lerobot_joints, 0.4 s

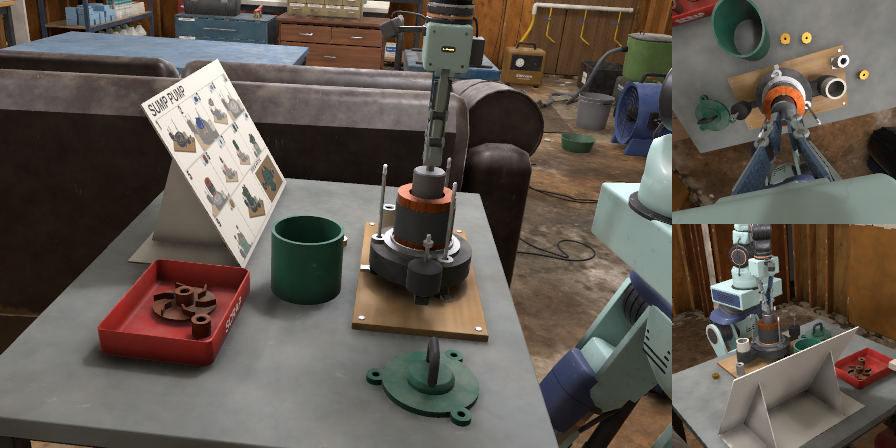R joints -21 6 -54 127 7 49 -26, 332 -175 211, 1 0 -100, -19 -98 0, 11. Torso joints 373. Base. Camera 572 711 481, -10 -91 -40, -99 9 5
{"j1.pos": -21.3, "j2.pos": 6.5, "j3.pos": -53.9, "j4.pos": 126.6, "j5.pos": 7.0, "j6.pos": 49.5, "j7.pos": -26.2, "grip.pos": 8, "t1.pos": 372.7, "forward.pos": 0.0, "left.pos": 0.0, "turn_left.pos": 0.0}

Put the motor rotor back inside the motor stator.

{"j1.pos": -22.1, "j2.pos": 7.8, "j3.pos": -54.9, "j4.pos": 127.3, "j5.pos": 8.5, "j6.pos": 48.1, "j7.pos": -27.6, "grip.pos": 5, "t1.pos": 373.3, "forward.pos": -0.1, "left.pos": 0.0, "turn_left.pos": 0.0}
